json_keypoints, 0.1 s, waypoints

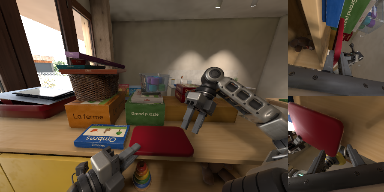R 226 -393 84, 5 53 -85, -29 -81 -51, 57. L 310 -207 43, 10 -100 1, 0 1 100, 13. Camera 110 -63 292, 72 -64 -27, -66 -75 0
{"right": {"points": [220.3, -456.1, 185.8, 236.7, -361.9, 103.7, 214.7, -424.3, 63.9]}, "left": {"points": [298.4, -88.0, 42.1, 310.4, -207.3, 59.4, 310.3, -207.5, 26.0]}}

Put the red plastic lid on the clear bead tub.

{"right": {"points": [213.8, -461.6, 189.0, 236.4, -362.3, 114.7, 213.1, -420.6, 69.8]}, "left": {"points": [298.7, -83.3, 51.1, 310.4, -202.7, 66.1, 310.5, -202.7, 36.1]}}
